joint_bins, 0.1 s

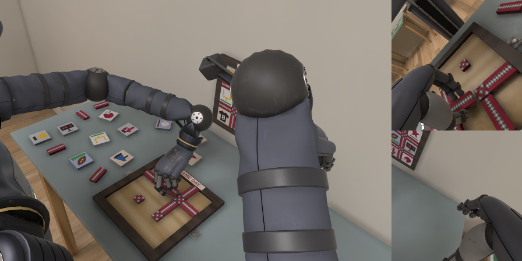R joints 119 71 -74 117 -89 98 -135, 437 -313 377, 0 0 -100, 100 0 0, 96, tips 15 -12 123, 21 106 124, 4 106 125, -13 107 122, -28 104 102. L joints 76 12 -87 72 114 -98 -119, 455 4 36, 0 -13 -99, 100 4 -1, 21, tips 15 -27 125, 23 -64 125, 6 -62 126, -10 -42 59, -21 -40 53. Torso joints 634. Camera 108 -479 721, 52 59 -62, 78 -62 7

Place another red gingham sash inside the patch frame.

128 128 128 128 128 128 128 255 128 128 128 128 128 128 128 128 128 128 128 128 128 128 128 127 128 128 128 127 129 129 14 128 128 128 128 128 128 128 128 128 128 128 128 128 128 128 128
